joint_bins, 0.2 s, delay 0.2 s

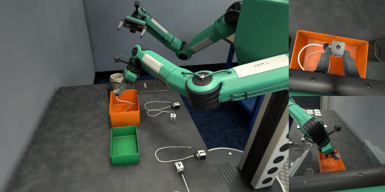R joints 27 42 12 96 -70 85 -66, 595 -380 375, 38 91 -20, 90 -31 30, 110. L joints 72 -9 -83 66 -141 79 70, 686 -191 151, 54 -5 -84, -10 -100 0, 27. Torso joints 685. Camera 722 623 636, -16 -82 -54, -98 20 -2

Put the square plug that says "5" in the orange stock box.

128 128 128 128 128 128 128 255 121 124 125 111 129 117 122 0 128
